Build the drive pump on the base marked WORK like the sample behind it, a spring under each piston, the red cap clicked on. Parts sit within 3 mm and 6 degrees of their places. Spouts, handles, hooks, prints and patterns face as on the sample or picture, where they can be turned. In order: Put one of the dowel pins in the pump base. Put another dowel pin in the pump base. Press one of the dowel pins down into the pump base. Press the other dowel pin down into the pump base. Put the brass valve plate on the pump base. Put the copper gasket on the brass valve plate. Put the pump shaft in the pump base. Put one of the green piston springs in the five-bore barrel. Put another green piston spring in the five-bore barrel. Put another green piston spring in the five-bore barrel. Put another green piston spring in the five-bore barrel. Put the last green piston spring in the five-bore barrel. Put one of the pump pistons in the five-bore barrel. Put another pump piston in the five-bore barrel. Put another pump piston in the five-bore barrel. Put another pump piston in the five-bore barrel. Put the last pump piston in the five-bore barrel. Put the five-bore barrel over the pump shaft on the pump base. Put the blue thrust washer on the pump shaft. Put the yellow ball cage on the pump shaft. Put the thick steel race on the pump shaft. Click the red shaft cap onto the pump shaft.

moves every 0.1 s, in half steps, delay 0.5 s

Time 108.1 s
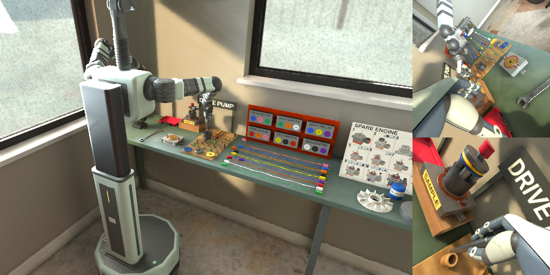C527 R500688686500600501514499599009t512526605i520548606m505549606r492534556e506601602 L407654702500600500408500539081t513510603i518411604m503411605r489410602e343566671

R495428496i499496499r500500498e510462490
R486404490t500507498r500500498e514452485
R469402480t500508498i499496499r500500498
R446416467t500509497m500495498r500500498
R427446453i499495498r500501498
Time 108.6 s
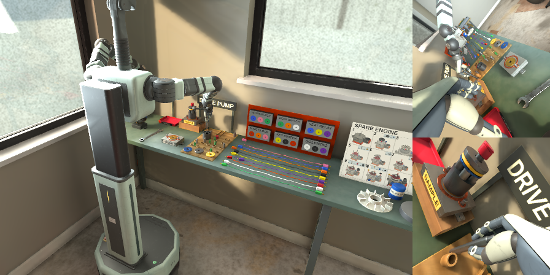C527 R500686686500600501514499599008t513529605i520549605m505549606r492534553e506600602 L407654702500600500408500539081t513510603i518411604m503411605r489410602e343566671

R415476447r500501498
R410502443
R407514442e490504517
R406518441t501509497r500501499e485514525
R406520441
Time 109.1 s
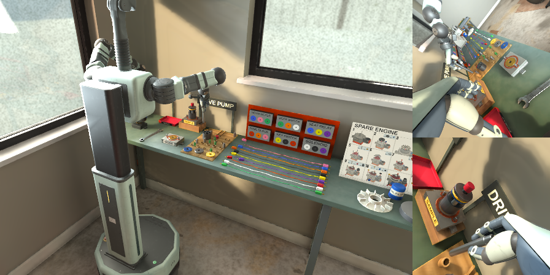C527 R492665681500600502514498599007t513529605i520549606m506548605r492534550e510588597 L407654702500600500408500539081t513510603i518411604m503411605r489410602e343567671

R407522442
R410524443
R415526447
R427530453
R445534465e458532541
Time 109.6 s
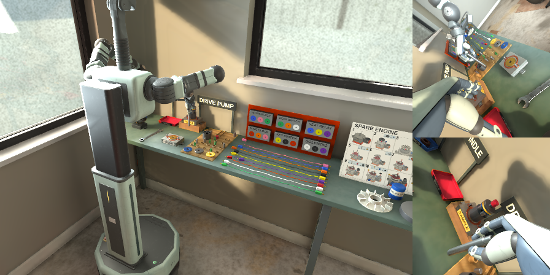C527 R468667667500600501514499599007t512529604i520549605m506547605r492535548e509586598 L407654702500600500408500539081t513510603i518411604m503411605r489410602e343566671

R468540478
R488532489
hold
hold
hold
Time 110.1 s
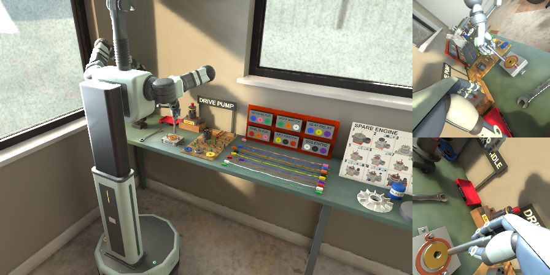C527 R447675654500600501514499599007t512529604i520549605m506547605r492536547e497589611 L407654702500600500408500539081t513510603i518411604m503411605r489410602e343566671

hold
R501494494503500501500
R503492493507500500500
R503496493
R502500496
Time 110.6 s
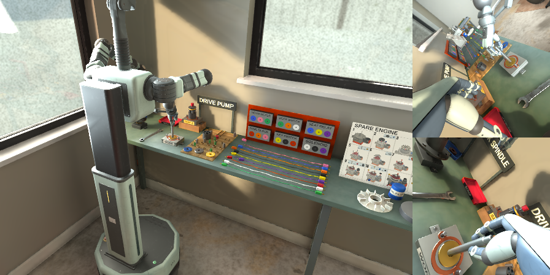C527 R444680652500600501514499599007t512529604i520549605m506547605r492536547e494594614 L407654702500600500408500539081t513510603i518411604m503411605r489410602e343566671

R501504497
R499504498
R499504498
R501504497
R501506497
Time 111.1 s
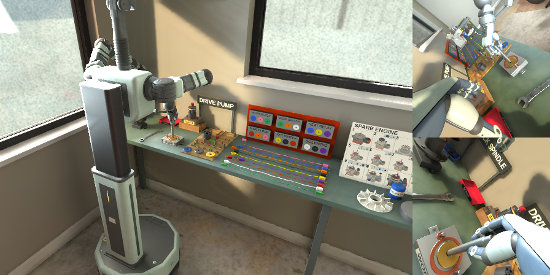C527 R445680652500600504514496599007t512529604i520549605m506547605r492536547e494594614 L407654702500600500408500539081t513510603i518411604m503411605r489410602e343566671

R499506496
R499502496
hold
R501498497
Rt502509498m499497499r500501499
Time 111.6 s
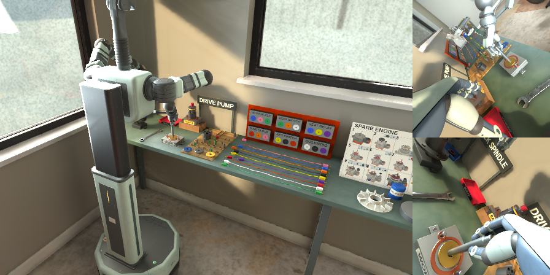C527 R445681652500600504515496599007t512529604i520549605m506547605r492536547e494595614 L407654702500600500408500539081t513510603i518411604m503411605r489410602e343566671

hold
R501504497
R499510498
R501514497
R501514497
hold
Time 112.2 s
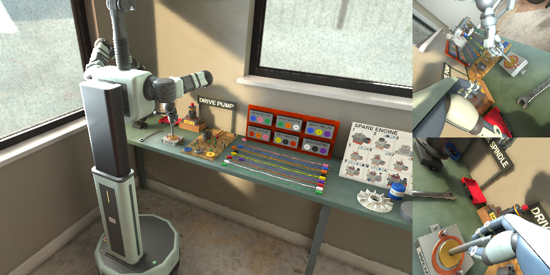C527 R445682652500600504514496599007t513529604i520549605m506547605r492536547e494596614 L407654702500600500408500539081t513510603i518411604m503411605r489410602e343566671

R499502496
hold
hold
Rt501507498i499495499m500498499
Rt500502500i500498500m500499500
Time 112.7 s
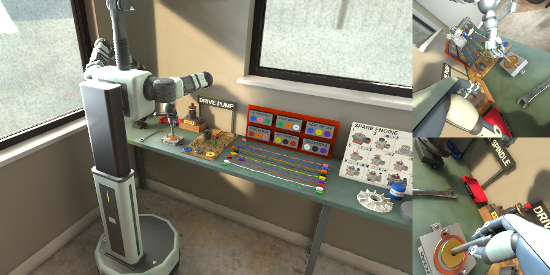C527 R445685652500600504515496599007t513529605i520549605m505547605r492537546e494598614 L407654702500600500408500539081t513510603i518411604m503411605r489410602e343566671

Rt500499500i500500499m500501500
Ri500501500
Rt500499500i500501500m500501500
Ri500501500m500501500
Rt500497500i500503500m500504500
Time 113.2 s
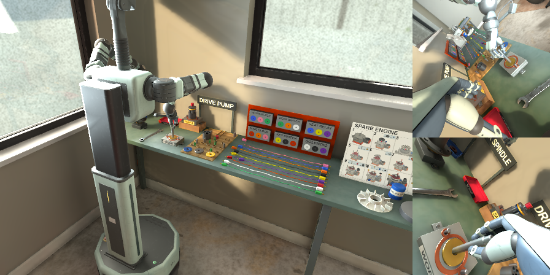C527 R445686652500600504515496599007t513529605i520550606m505548605r492537546e494599614 L407654702500600500408500539081t513510603i518411604m503411605r489410602e343566671

Rt500495500i500506500m500507500r500499502
Rr500499504
Ri499502500r500499504
Rr500499505
Rr500499504
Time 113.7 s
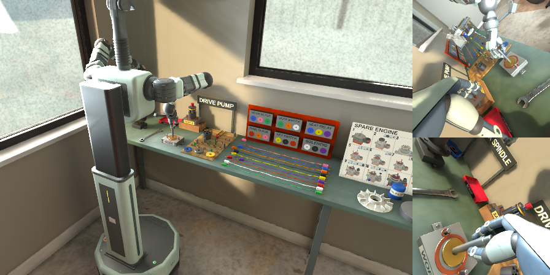C527 R445686652500600504514496599011t513527605i520551606m505549606r492537546e494599614 L407654702500600500408500539081t513510603i518411604m503411605r489410602e343566671

Rr500499504
hold
R501494497
R501468497
R504440499e508464497
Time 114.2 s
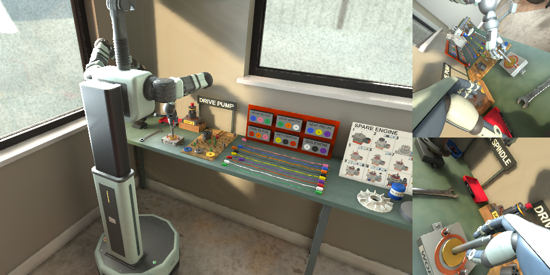C527 R445686652500600504514496599021t513522605i520556606m505556606r492535552e494599614 L407654702500600500408500539081t513510603i518411604m503411605r489410602e343566671

R525430497
R550438492
R579472487
R596508485498500501500e587510404
R606530485e583528392
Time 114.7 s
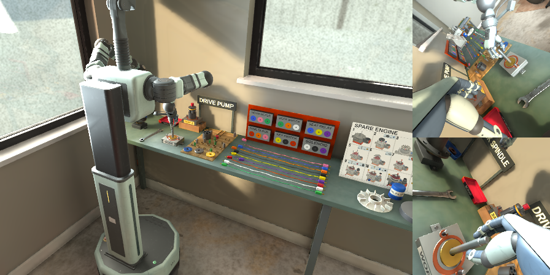C527 R445682652500600504514496599021t513522605i520556606m505556606r492534555e494597614 L407654702500600500408500539081t513510603i518411604m503411605r489410602e343566671

R605536486497500499500e566532399
R600538487497500499500
R597538486
R600540487
R599542488500500500500
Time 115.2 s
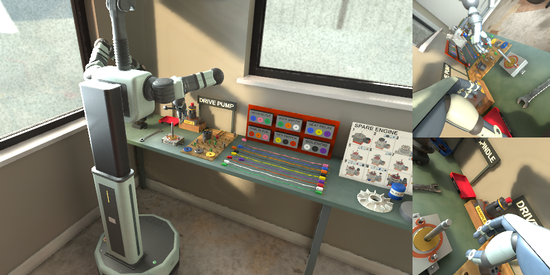C527 R462674650500600503515497599021t513522605i520556606m505556606r492534555e508590600 L407654702500600500408500539081t513510603i518411604m503411605r489410602e343567671

R591544488498500501500
R581546491
R558546492e501528487
R534542493
R515526497
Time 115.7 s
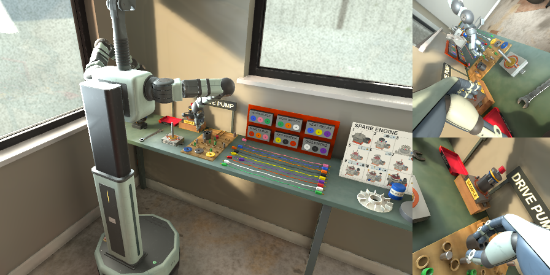C527 R489684647500600502515498599021t513522605i520556606m505556606r492534555e520596576 L407654702500600500408500539081t513510603i518411604m503411605r489410602e343566671

hold
hold
hold
hold
hold
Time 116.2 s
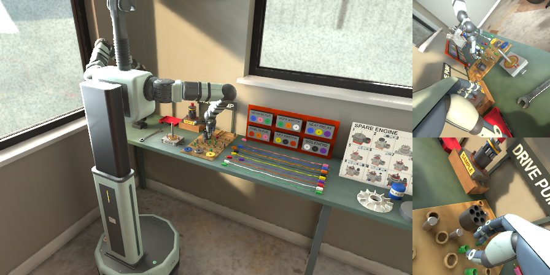C527 R505696645500600501515499599021t513522605i520556606m505556606r492534555e522601569 L407654702500600500408500539081t513510603i518411604m503411605r489410602e343567671

hold
R497498499
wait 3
R499510498
R499520498
R498526497
R499522498
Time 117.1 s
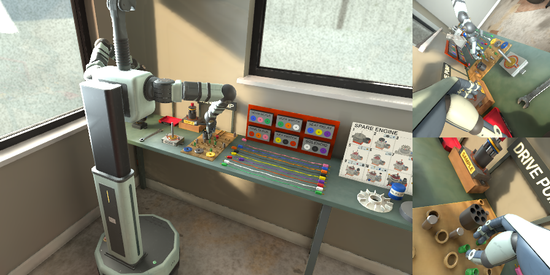C527 R505696645500600501515499599021t513522605i520556606m505556606r492534555e522602570 L407654702500600500408500539081t513510603i518411604m503411605r489410602e343567671

R501518497
R499512498
R499506498
hold
hold
hold
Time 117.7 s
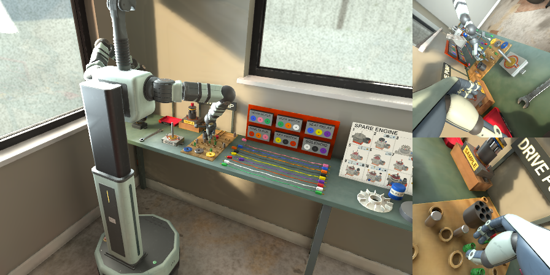C527 R505701646500600501515499599021t513522605i520556606m505556606r492534555e521604572 L407654702500600500408500539081t513510603i518411604m503411605r489410602e343567671

Rt500506500i500495500m500496500
Rt500507500i500494500m500494500
Rt500507500i500493500
Rt500507499i500493499m500494499
Rt500507499i500493499m500494499
Rt500503499i500497499m500499499
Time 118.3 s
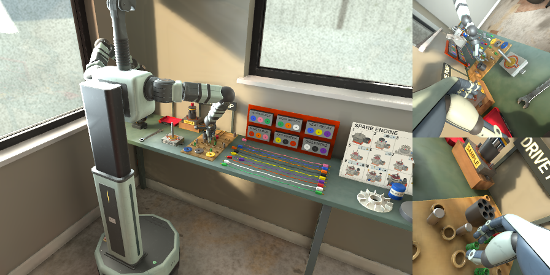C527 R505703646500600501515499599021t513522605i520556606m505556606r492534555e520605573 L407654702500600500408500539081t513510603i518411604m503411605r489410602e343566671

Rt500506498m500499499r500500499
Rr500500498
R499488498m500498499
R498468501m500497499r500500498
R498444511
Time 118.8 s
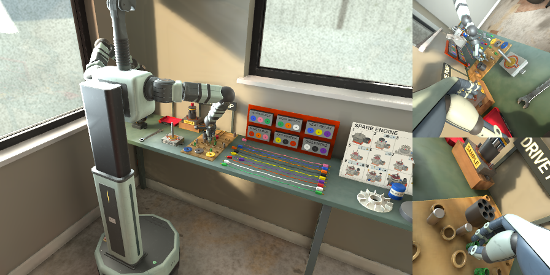C527 R505703646500600501515499599006t513529605i520547606m505549606r492534555e521605573 L407654702500600500408500539081t513510603i518411604m503411605r489410602e343567671

R495430528
R492436549
R490454567
R489474576e478494566
R490490570e477504562
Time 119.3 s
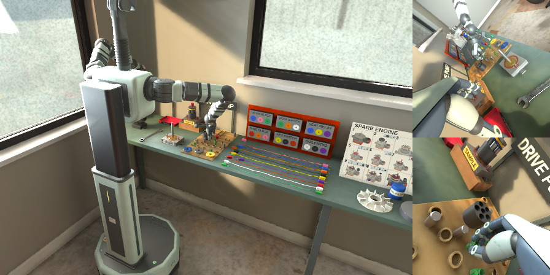C527 R505699646500600501515499599006t512530605i520548606m505550606r492534553e521604572 L407654702500600500408500539081t513510603i518411604m503411605r489410602e343567671

R491504554t501504499r500500499e477514552
R494516533
R497520514
hold
hold
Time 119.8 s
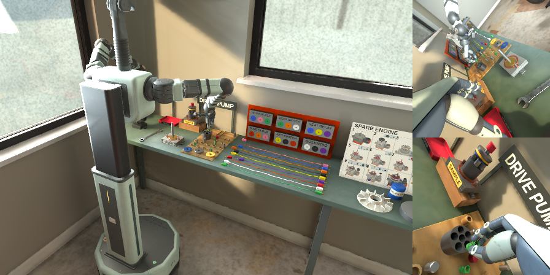C527 R503687661499600501515499599006t512530605i520548605m505550606r492534552e519597580 L407655702500600500408500539081t513510603i518411604m503411605r489410602e343567671

hold
hold
hold
hold
hold
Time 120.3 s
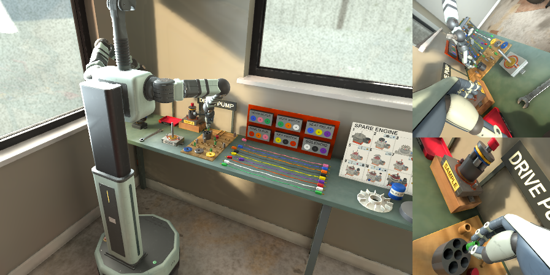C527 R502690668500600501515499599006t513530605i520548605m505550606r492534551e515600588 L407654702500600500408500539081t513510603i518411604m503411605r489410602e343566671

R498502494503500498500
R499504491507500495500
R499508491
R499508496
R499508498
R500508500
R500512500
R499516498
R498512497
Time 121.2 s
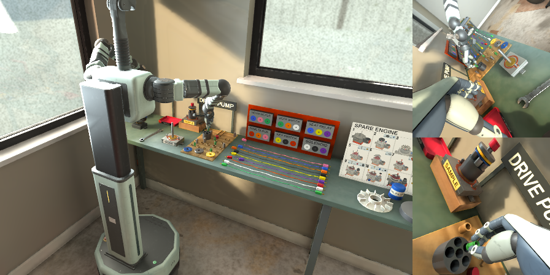C527 R502691667502600504515496599006t513530605i520548605m505550606r492534551e516601587 L407654702500600500408500539081t513510603i518411604m503411605r489410602e343566671

R499504498502500499500
hold
hold
Rt501504499m500498499
Rt500501500i500499500m500499500
